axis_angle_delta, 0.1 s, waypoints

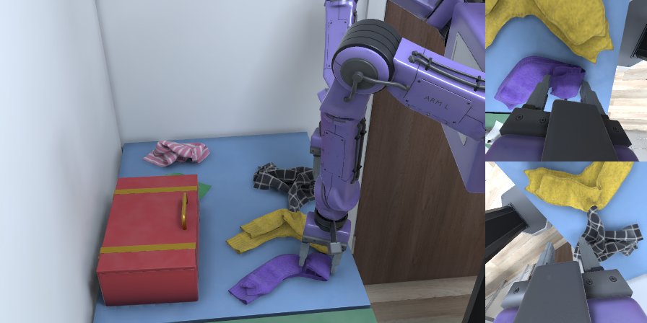R 354 -106 119, 0 -1 -100, 96 -28 0, 48. L 376 95 28, 12 -1 -99, -99 9 -12, 61. Base. Camera 435 950 890, 10 -82 -57, -99 -11 -2

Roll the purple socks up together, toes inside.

right position: 0.0 0.0 0.0; rotation: 0.58 0.82 0.04 0.1
left position: -0.2 0.0 -0.8; rotation: -0.05 -0.98 0.21 1.3; gripper: 5.7
base: 0.0 0.0 0.0
